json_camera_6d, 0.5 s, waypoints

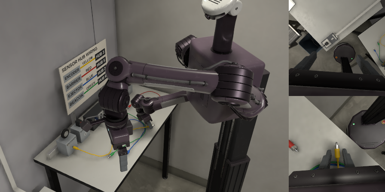R 33 178 1732, 33 71 63, 35 53 -77, 30. L -80 178 880, 0 82 57, -32 -54 78, 110. Base. Camera 1146, 0 -82 -57
{"right": {"position": [0.033, 0.178, 1.732], "rotation": [0.880, -0.470, 0.072, 0.347, 0.531, -0.773], "gripper": 0.030}, "left": {"position": [-0.080, 0.178, 0.880], "rotation": [-0.946, 0.186, -0.264, -0.323, -0.537, 0.779], "gripper": 0.110}, "base": [0.000, 0.000, 0.000]}

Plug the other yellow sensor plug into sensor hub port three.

{"right": {"position": [0.033, 0.178, 1.732], "rotation": [0.880, -0.469, 0.073, 0.347, 0.531, -0.773], "gripper": 0.000}, "left": {"position": [-0.081, 0.178, 0.880], "rotation": [-0.946, 0.185, -0.265, -0.323, -0.537, 0.779], "gripper": 0.110}, "base": [0.000, 0.000, 0.000]}
